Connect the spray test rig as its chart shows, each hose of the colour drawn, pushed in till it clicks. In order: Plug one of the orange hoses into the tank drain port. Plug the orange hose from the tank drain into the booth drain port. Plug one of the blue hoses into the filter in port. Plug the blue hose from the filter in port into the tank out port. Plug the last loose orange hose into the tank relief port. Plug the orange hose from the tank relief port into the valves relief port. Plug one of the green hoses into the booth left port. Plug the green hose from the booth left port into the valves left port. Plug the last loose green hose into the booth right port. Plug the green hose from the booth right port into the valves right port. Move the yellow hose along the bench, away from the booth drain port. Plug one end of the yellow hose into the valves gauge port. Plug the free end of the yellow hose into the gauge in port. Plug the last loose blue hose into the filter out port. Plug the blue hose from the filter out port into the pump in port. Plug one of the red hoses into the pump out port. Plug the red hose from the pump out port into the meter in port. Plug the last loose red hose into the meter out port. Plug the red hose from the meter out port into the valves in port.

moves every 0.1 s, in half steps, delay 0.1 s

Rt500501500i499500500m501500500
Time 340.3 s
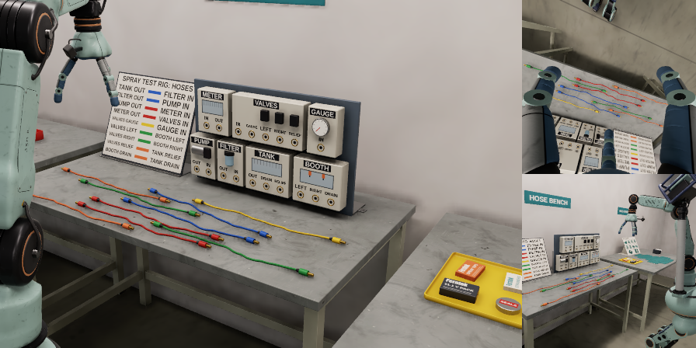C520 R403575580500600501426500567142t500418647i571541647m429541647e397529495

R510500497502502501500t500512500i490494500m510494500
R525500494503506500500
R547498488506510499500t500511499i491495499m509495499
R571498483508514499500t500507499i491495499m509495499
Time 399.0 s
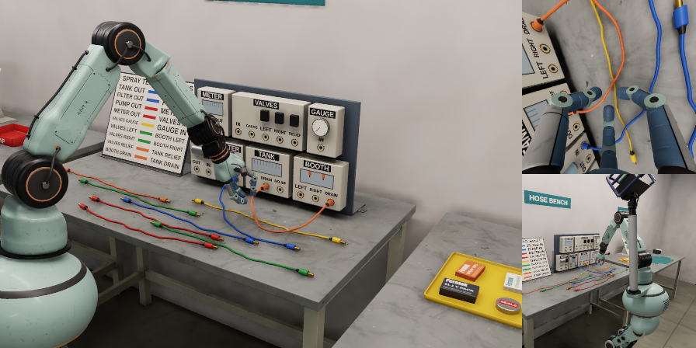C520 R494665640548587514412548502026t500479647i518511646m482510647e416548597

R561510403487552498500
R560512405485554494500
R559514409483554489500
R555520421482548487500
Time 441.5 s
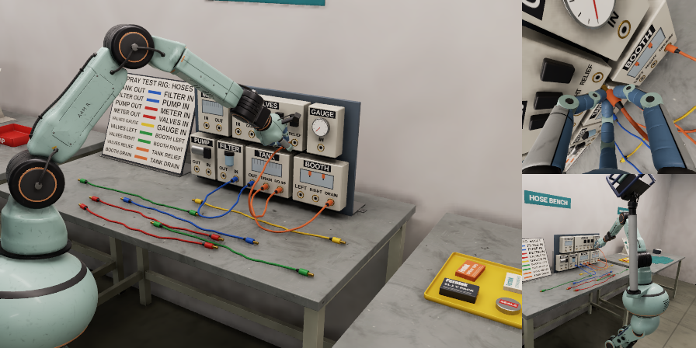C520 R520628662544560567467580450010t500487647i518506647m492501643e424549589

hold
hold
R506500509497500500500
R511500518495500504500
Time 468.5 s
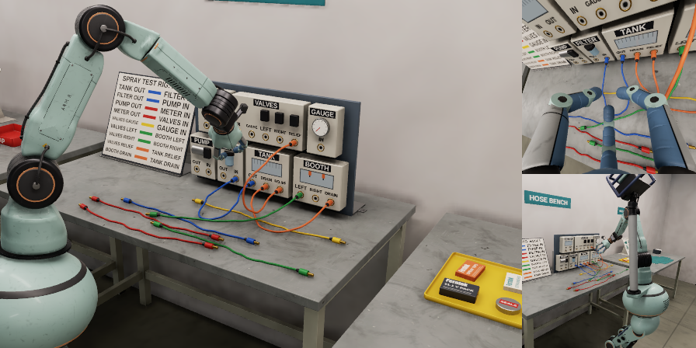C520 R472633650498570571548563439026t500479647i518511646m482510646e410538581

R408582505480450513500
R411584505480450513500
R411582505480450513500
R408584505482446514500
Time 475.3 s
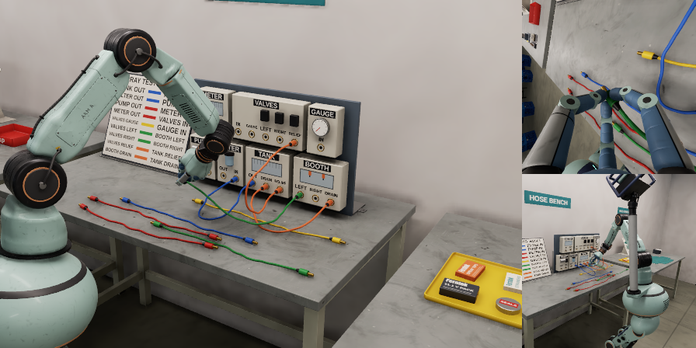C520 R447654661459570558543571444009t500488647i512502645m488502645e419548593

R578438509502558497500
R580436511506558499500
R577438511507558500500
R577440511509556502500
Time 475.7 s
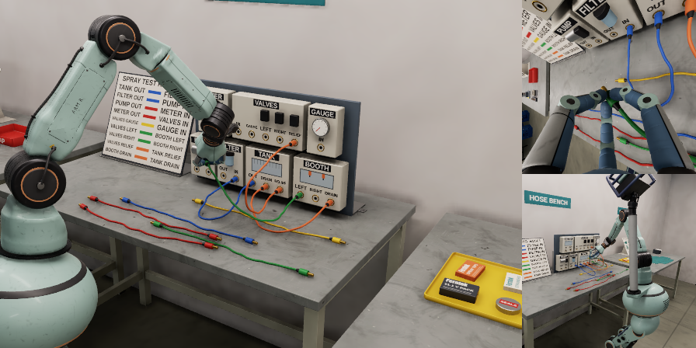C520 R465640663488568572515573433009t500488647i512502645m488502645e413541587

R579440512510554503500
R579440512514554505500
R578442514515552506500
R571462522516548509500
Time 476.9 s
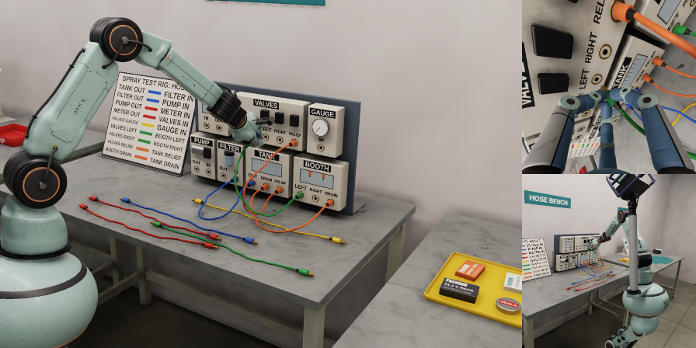C520 R498629676535558574453579461008t500488647i512502645m488502645e415544592

R500500500
hold
R506500509499500502500
R512500517498498503500
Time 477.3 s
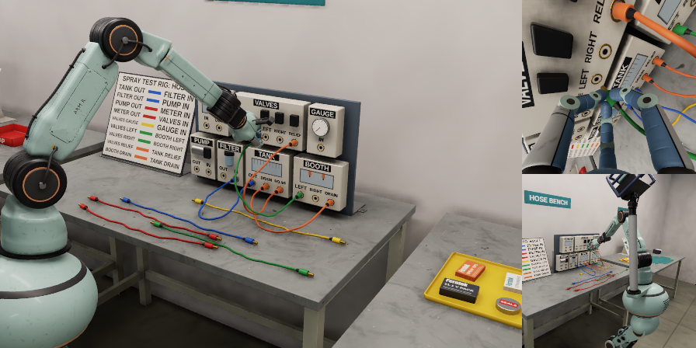C520 R498629676535558573453579460008t500488647i512502645m488502645e416545592

R514500521
R514500521
R510502520
R504506518
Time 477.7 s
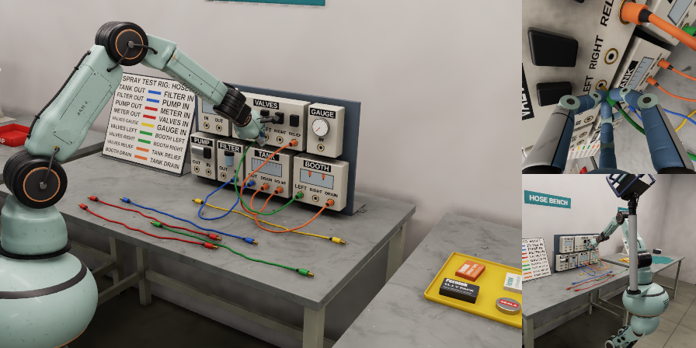C520 R501629681534559573453578459008t500488647i512503645m488502645e418548595

R503502512499498502500
R507494508499496502500
R508492503497496500500
R506492505497500500500
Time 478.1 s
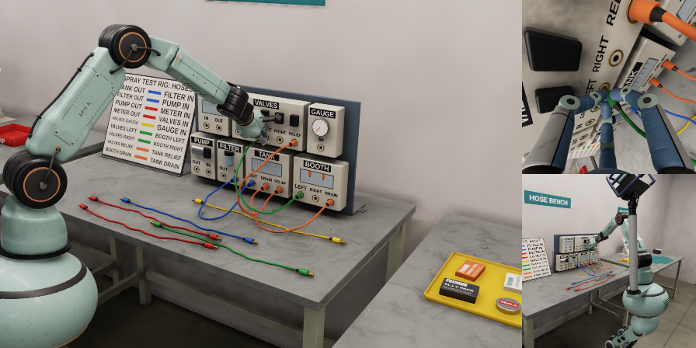C520 R502628683532560573453577457008t500488647i512503645m488502645e419549596

R501496508505508496500
R497502508516514489500
R498508503518508489500
R504510501516494489500
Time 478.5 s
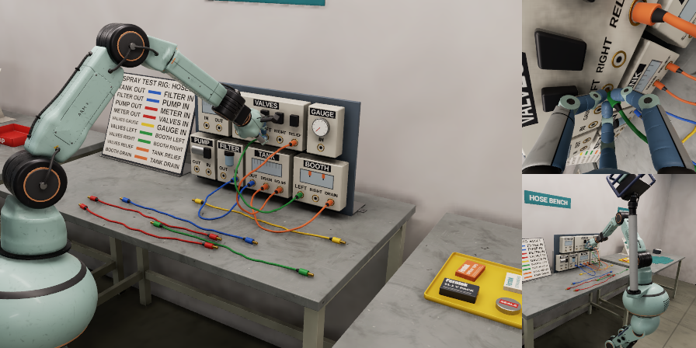C520 R502628683539552576455582466009t500488647i512504645m489503645e418548596

R509504502506484495500
R510498503496482502500
R508496506492494504500
R502500507496508502500
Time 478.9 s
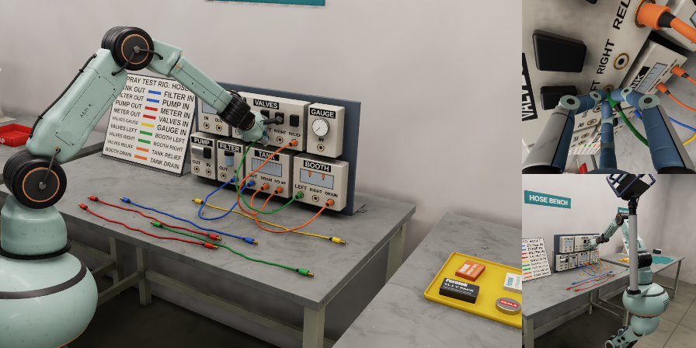C520 R503628684532553579458583462009t500488647i512505645m488503645e421550595

R498500503500510500500
R499500502500506500500
hold
hold
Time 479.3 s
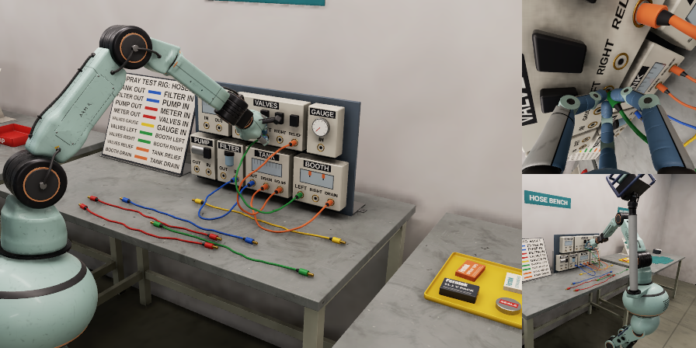C520 R503628684536553577456582464009t500488647i512504645m488502645e420549596

Ri489497495m510498495
Ri497499499m503500499
Rt500498500i501501500m499501500
Rt500497500i502501500m498501500
Rm498501500
hold
R498502499
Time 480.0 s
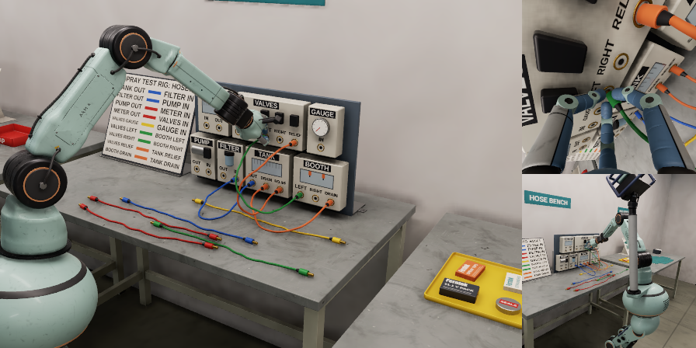C520 R503628684536553577456582464014t500485647i514505645m486503645e420549596

R496502495499500502500i500501500
R494504488496500502500m501500500
R492506487495500504500
R492506487496500502500
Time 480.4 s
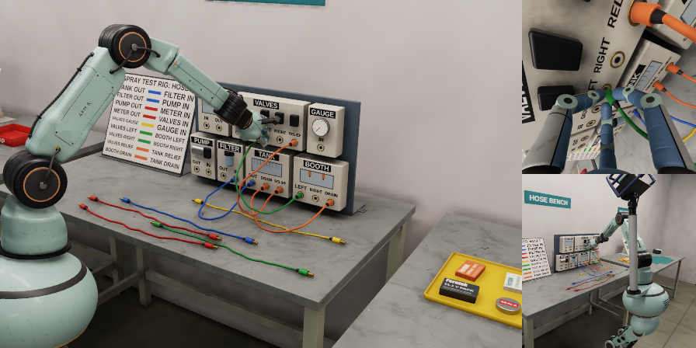C520 R502629682535555576455581462014t500485647i515506645m486503645e419549595

R496502492497500500500
R500500497i499499500
R500500500i498498500
hold
Rt500506500i497501501m504502501
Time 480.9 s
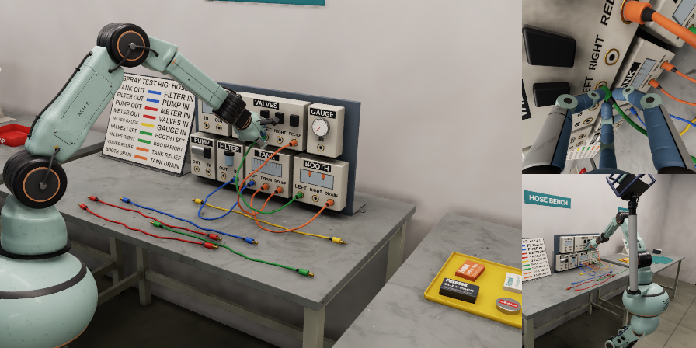C520 R501630681535556575455580461013t500485647i513505645m487504645e418548595

Ri497501501
Rt500506500i496500501m502503501
Rt500500499i496499500m499503500
Rt500505497i496498497m505498497
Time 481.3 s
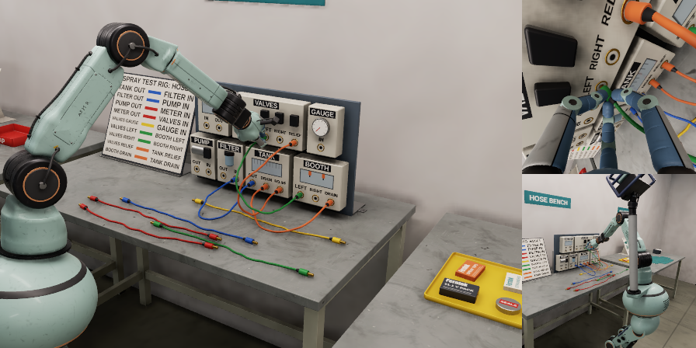C520 R501629681535556575455580461009t500489648i511506647m488506647e418548595

Rt500506496i494496495m509495495
R500500503i495497496m509495496
R501496506t500505498
R504494508i495498498m507496497
R509494512
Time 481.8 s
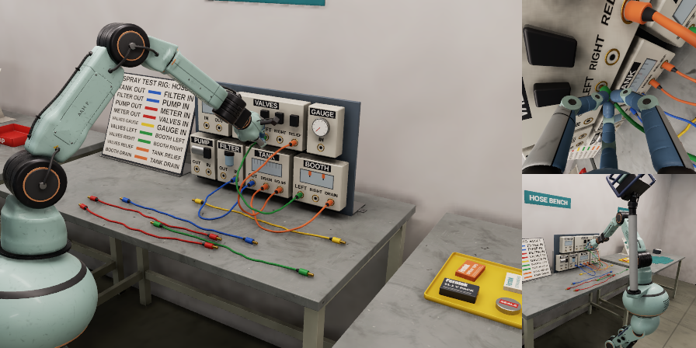C520 R501629681535556575455580461005t500492646i510506645m490506646e418548595

R512498517i494496497m507494496
R513500520t500502499
R513498522m506493497
R510498520t500501500i493495497
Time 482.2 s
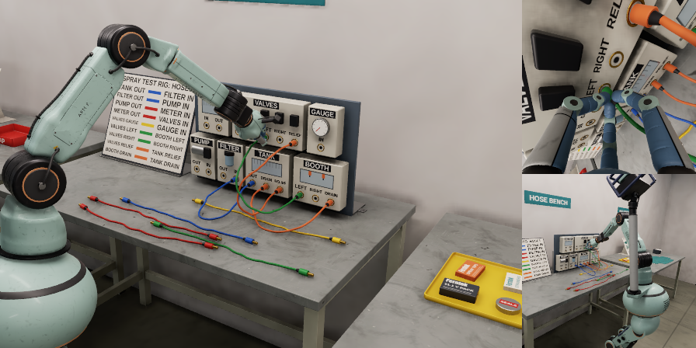C520 R503628683535556575455580461005t500494645i510507646m490507646e419549596

Rt500502499i494495497m506495497
R508504513
R506508509
R498508499
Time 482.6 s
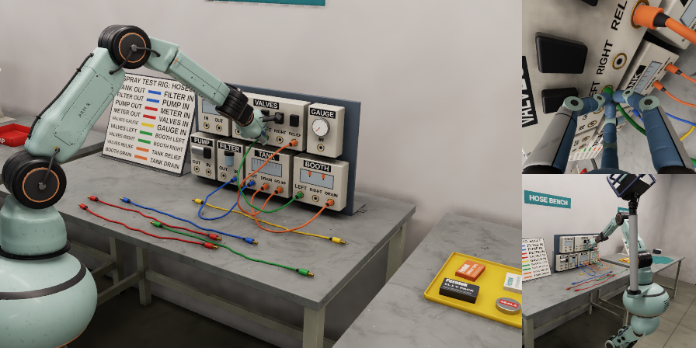C520 R503628683535556575455580461005t500495644i511508646m490508646e419549596

R493506492
R495504494i494497498m506497498
Rt500504498i495499498
hold
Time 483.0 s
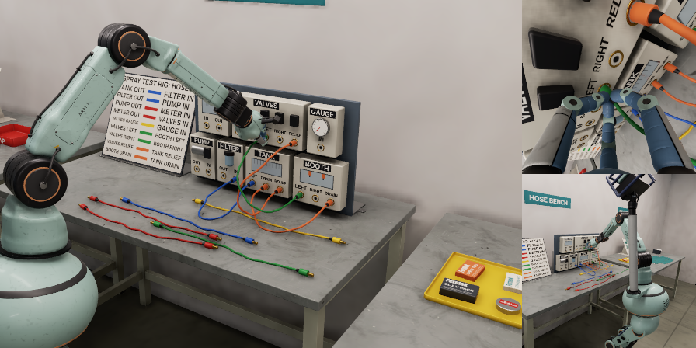C520 R502629682535556575455580461004t500492646i510505645m490505646e419548595

hold
Rt500502499i497500499m503500499
Rt500501500i499500500m501500500
Rt500498500i502501500m499501500
R498500499t500496500i503502500m497502500
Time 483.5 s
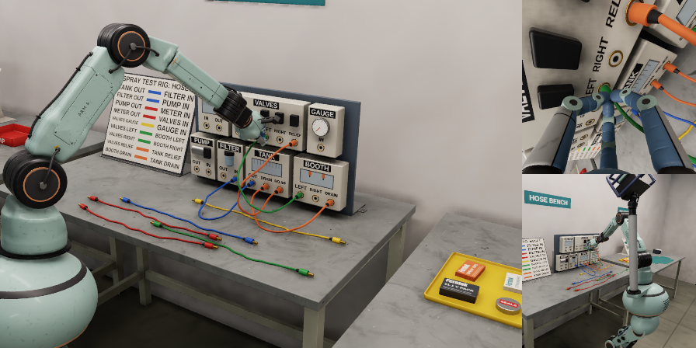C520 R502629682535556575455580461004t500492646i510504646m490504646e419548595

R493490492t500491500i506504500m494504500
R489476482502502501500t500488501i508506501m492506501
R476460462502508501500t500491501i505504501m494504501
R465450443499514502500
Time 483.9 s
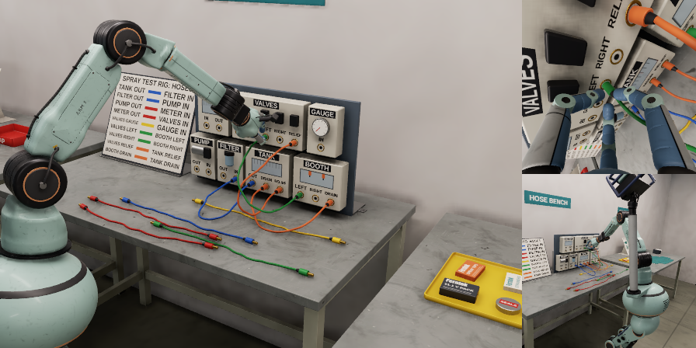C520 R499624678537555575453580463023t500481646i517509646m483509647e414544592

R465444423498524503500m499501500
R478444410500530503500
R498442403500536500500
R516444396501540498500
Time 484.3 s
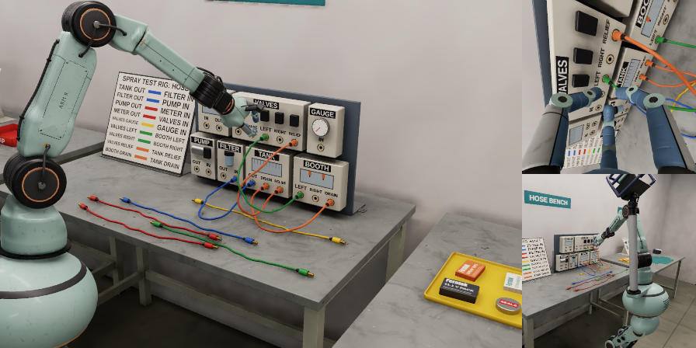C520 R495612659551556565446580474025t500480647i517510646m482510647e399533580

R527464392500542503500
R530492387501544508500
R532526391502540514500
R530554397501538518500
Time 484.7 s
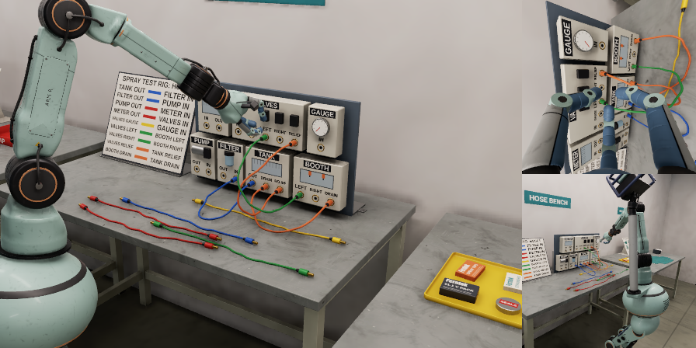C520 R501609634565558549436577494025t500480647i517510646m482510647e392529574

R529574409489544514500
R525584418477548510500
R523590420480546513500
R525590421489540514500
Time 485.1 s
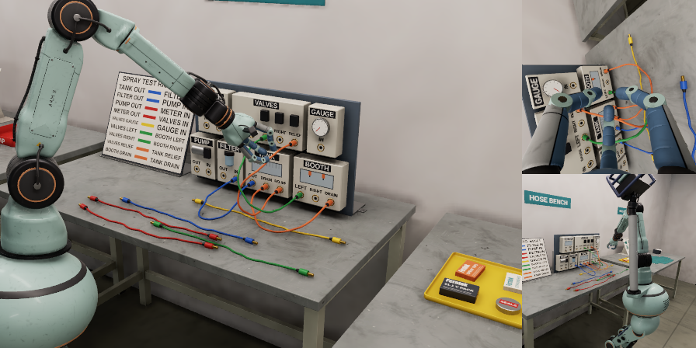C520 R507627615570568520429570509025t500480647i517510646m482510647e399532577

R526590419492538514500
R525590418490538513500
R525592418488538513500
R525590421487538510500
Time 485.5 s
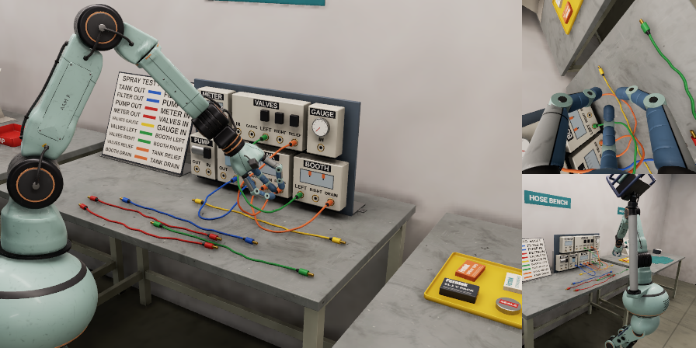C520 R512646596565576497427563525025t500480647i517510646m482510647e413539581

R525590421487536508500
R525588424487536508500
R528584431488534506500
R530574445489528504500
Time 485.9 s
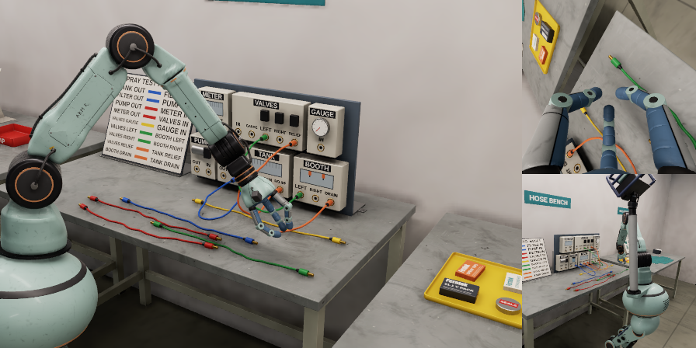C520 R518666579556578473432562539025t500480647i517510646m482510647e429550584

R525556464492520501500
R519536482496512499500
R509516494498506499500
hold
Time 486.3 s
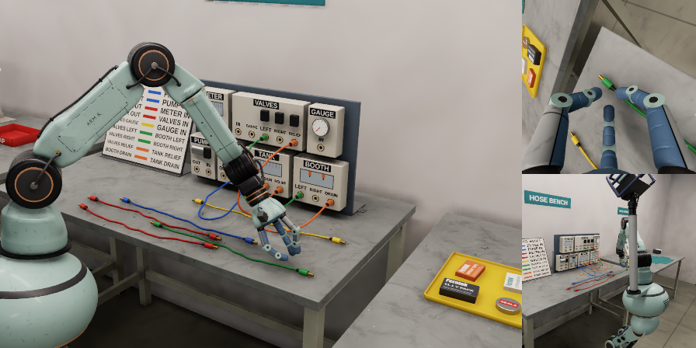C520 R522674574552578465436563544025t500480647i517510646m482510647e436558585

R500500500
hold
hold
R505504496498500496500
R512508494494500491500
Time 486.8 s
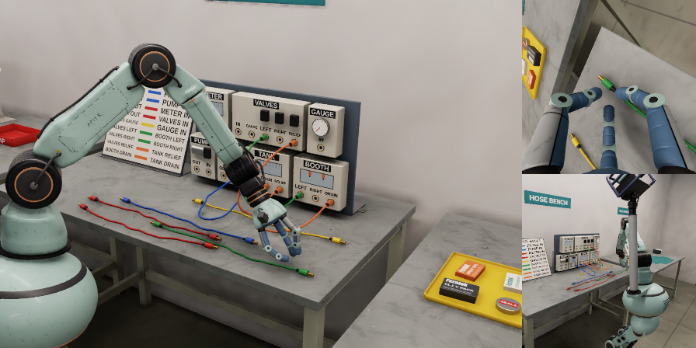C520 R522675573553577464437564543025t500480647i517510646m482510647e437559585

R520514490490500487500
R527518488488500483500
R528522486487500480500
R527522488489500482500
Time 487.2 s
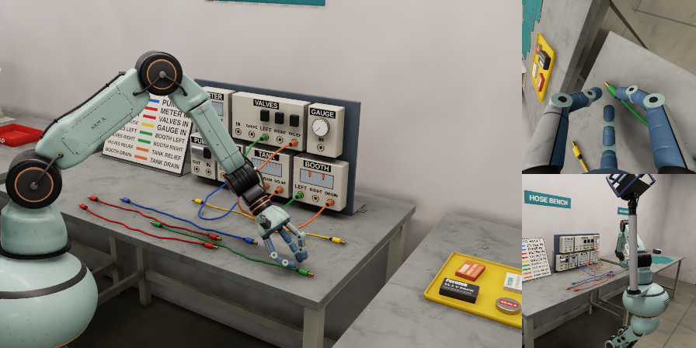C520 R528678570561567458445574538025t500480647i517510646m482510647e441565587

R518524493492500487500
R508526496496500492500
R503524500
R500518500
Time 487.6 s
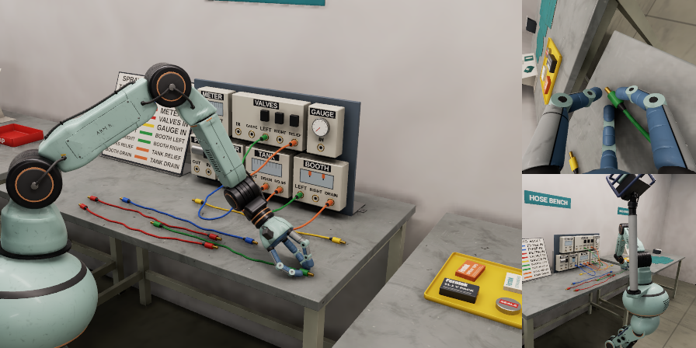C520 R530683569565561456450579535024t500480647i517509646m482509646e445571588

hold
R501508498i500504501
Rm500505501
Ri501506502m499506502
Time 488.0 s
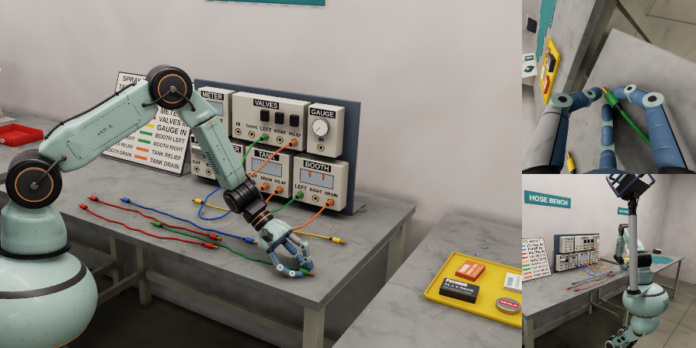C520 R530684570566561456450579535022t500480647i517506645m483507646e445572589

Ri501507502m499507502
R501504498i501508502
R501502498i501508502m499508502
Ri501508502m499508502
Ri501508502m499508502
hold
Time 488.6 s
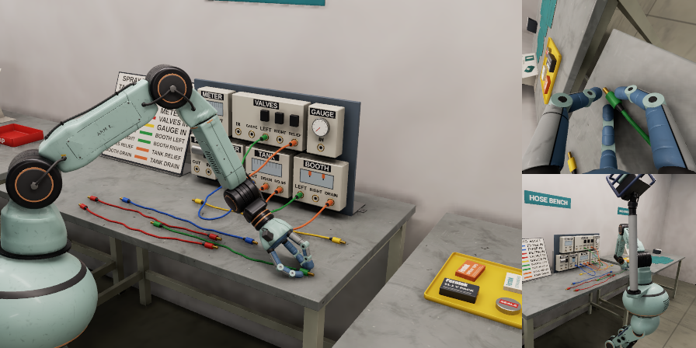C520 R530683569566561456450579535024t500480647i517509646m483509646e445572588

Ri502508502m499508502
Rt500509500i491496500m509496500
Ri485492494m515492494
Ri485493494
Ri489498495m511498495
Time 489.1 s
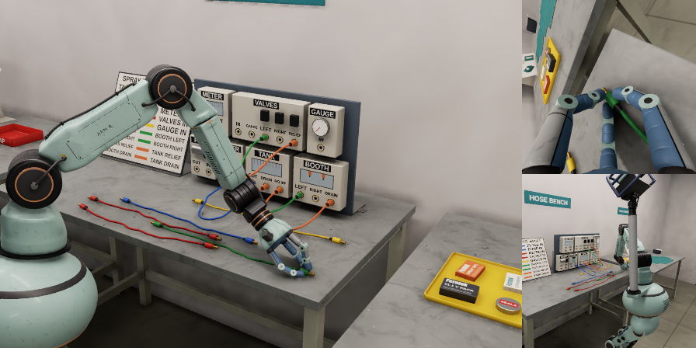C520 R530684569565561456450579535012t500487647i514504646m487504646e445572589

Rt500502500i489500496m511500496
Rt500504499
hold
hold
hold
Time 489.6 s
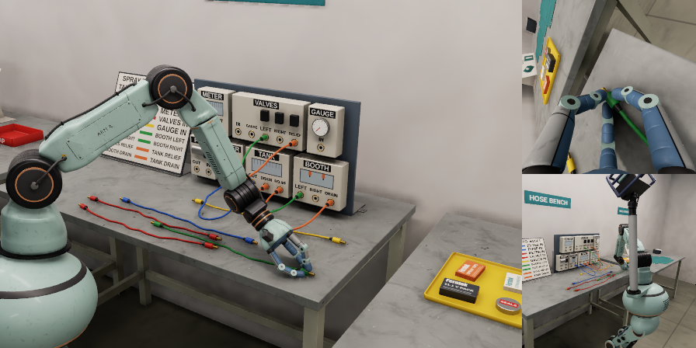C520 R530684569565561456450579535011t500488647i513505646m487505647e445572588

hold
R500498500
R500494500
R500486500
R502478501t500499499
R501468508
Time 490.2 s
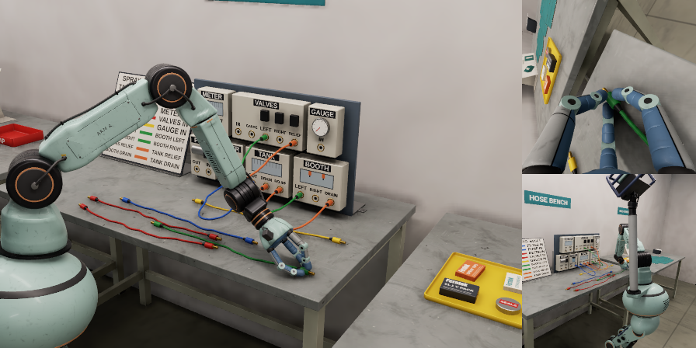C520 R530682569565561456450579535011t500489647i513506647m487506647e444570588

R502460514t500498499
R502464517
R503476512t500501500
R502490507
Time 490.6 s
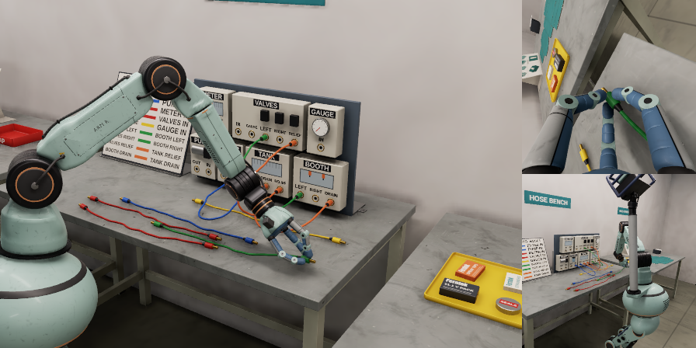C520 R531674572565561456450579535012t500487646i513506647m487506647e441565588

hold
hold
hold
hold
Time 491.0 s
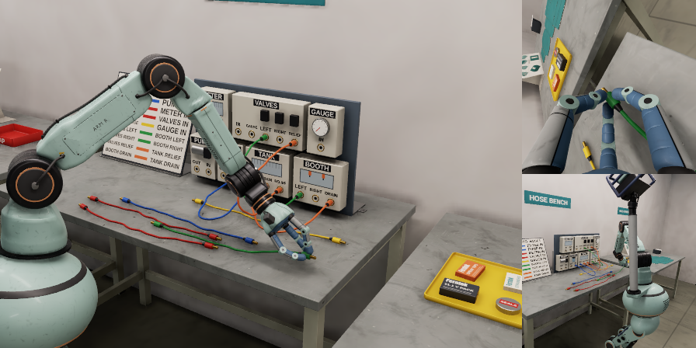C520 R531673573565561456450579535012t500488646i513506647m487506647e441565589

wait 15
R500492510500496503500
R500482523502488507500
R501466541506478512500
R501454558506468515500
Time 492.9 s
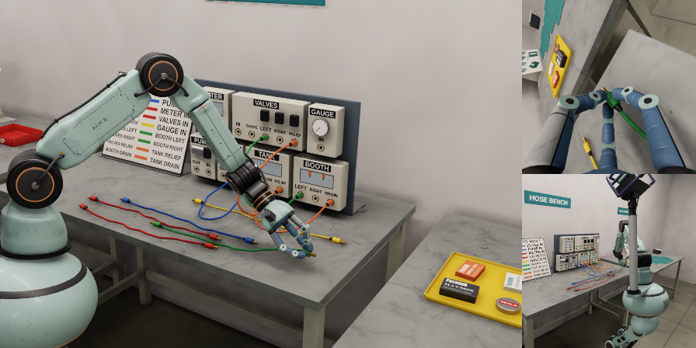C520 R531671576566564460445577533012t500488646i513506647m487506647e438562588

R502452574507458518500
R501462581507452518500
R502474587508446513500
R501488591506444509500
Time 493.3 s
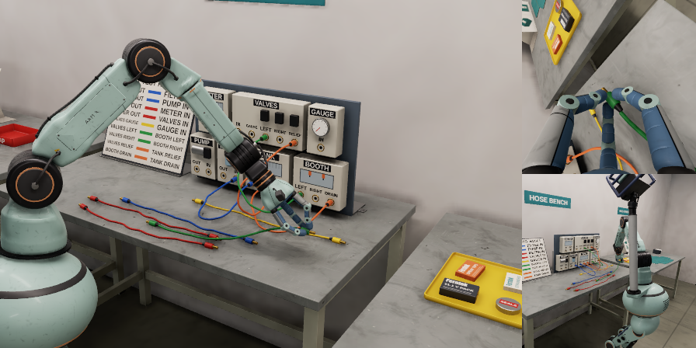C520 R531662593566573485428568515012t500488646i513506647m487506647e432554586

R501500594502444507500
R501508594504444505500
R501516594512442504500
R504518591518440503500
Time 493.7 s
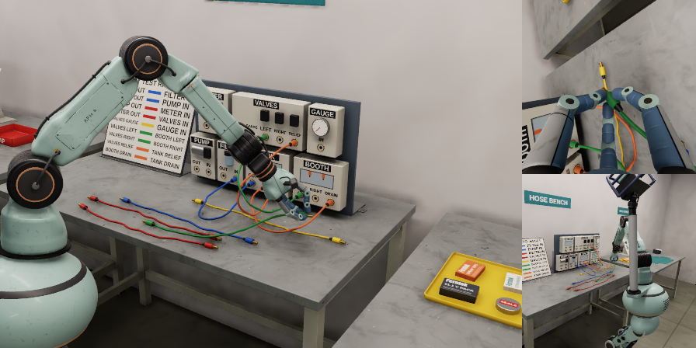C520 R531663615563576514425565486012t500488646i513506647m487506647e433556587

R504518591512442497500
R504518594504446491500
R507520586502452487500
R513520575506456485500
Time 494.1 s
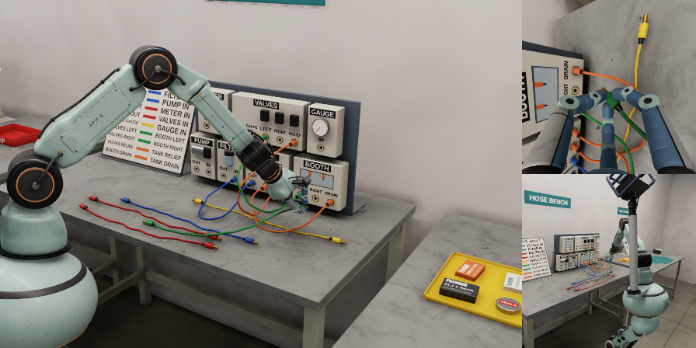C520 R532666635554573543439568460012t500488646i513506647m487506647e439563590

R520520560509464484500
R525518547511472486500
R523516535510478487500
R517512523506484489500
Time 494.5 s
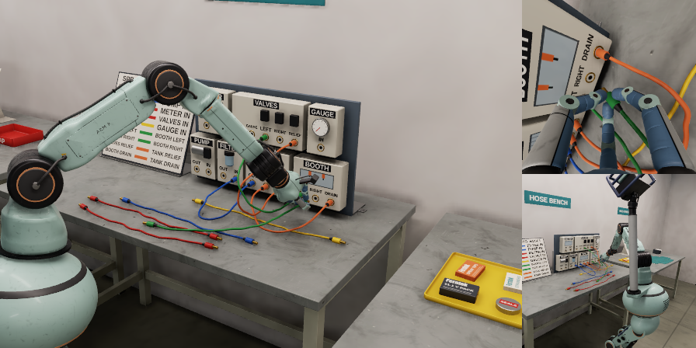C520 R536669649548564559458577451012t500488646i513506647m486506647e445573591

R510508510
R503504502501498498500
hold
hold
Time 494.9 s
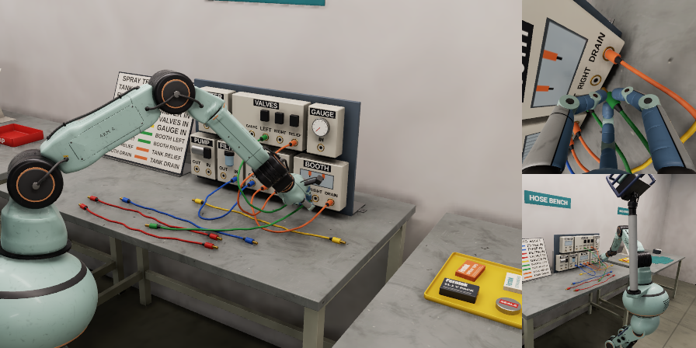C520 R538671651547562563463579451012t500488646i513506647m486506647e446576592

hold
hold
R508500509500496500500
R515498519499494502500
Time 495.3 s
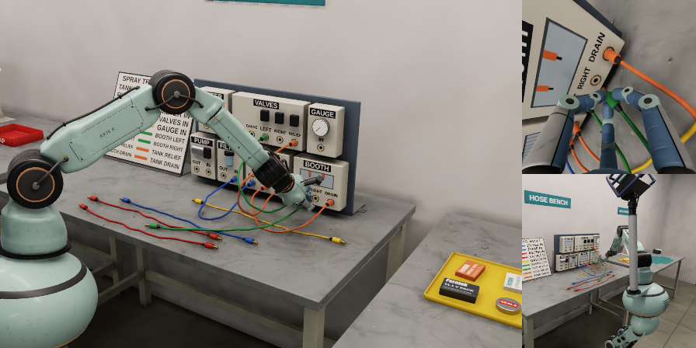C520 R538671652547561563464579450012t500488646i513506647m486506647e447576592

R516500522
R514498521
R509504517
R507508518
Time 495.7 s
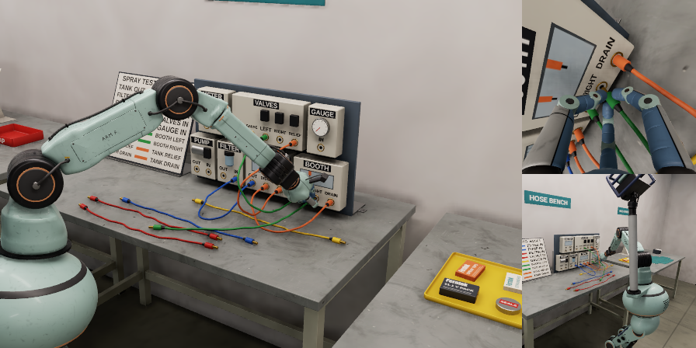C520 R541671656545562564464578449012t500488646i513506647m486506647e448580593

R506500515501496498500
R507494510504496498500
R505496506509504494500
R501502506516510489500
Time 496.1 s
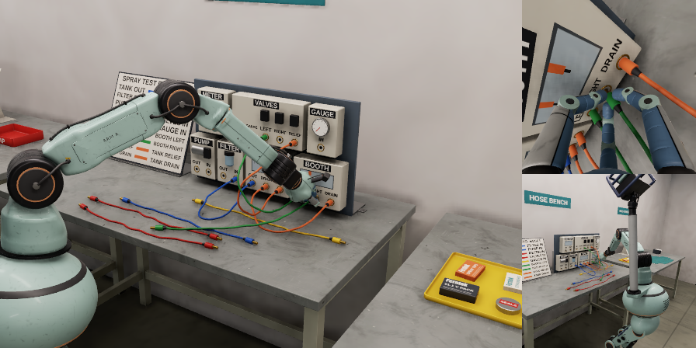C520 R543671658546559566466580452012t500488646i513507647m486507647e449582594

R500506503517502488500
R504506501516490489500
R509500502505482496500
R509496502495482504500
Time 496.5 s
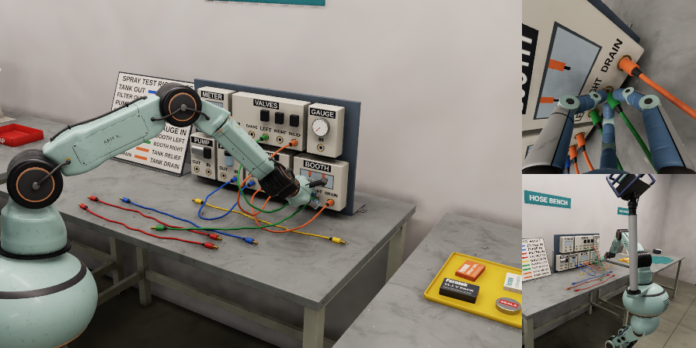C520 R543671658546551573473586457012t500488646i513508647m486507647e451585592

R505496504492496504500
R499498504496510502500
R498498503500510500500
R500500503500504500500
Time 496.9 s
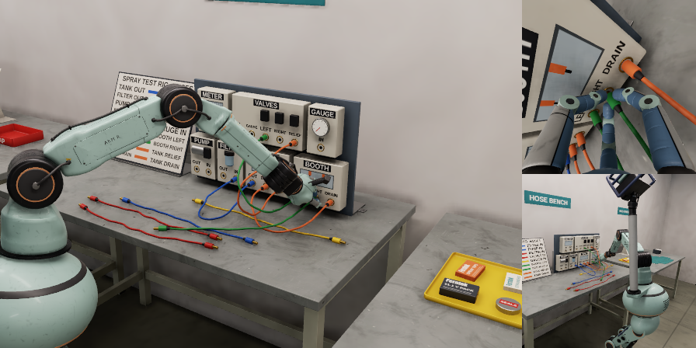C520 R543671659546554570470584455012t500488646i513507647m486507647e450584593

R502500501
hold
Ri492498497m509498497
Ri497499499m503499499
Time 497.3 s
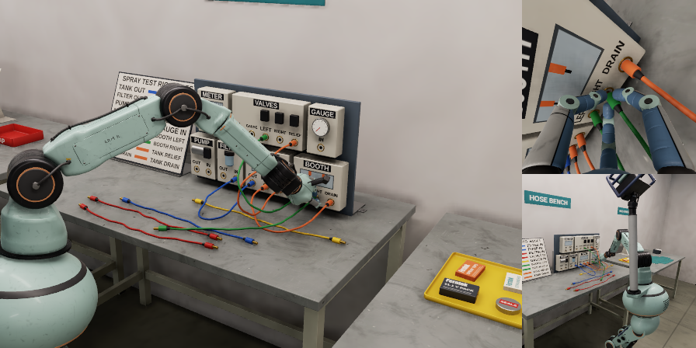C520 R543671659546554570470584455013t500488646i514508647m485507648e450584593

Rt500499500i501501500m499501500
Rt500497500i502501500m498501500
hold
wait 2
R496502495499500502500
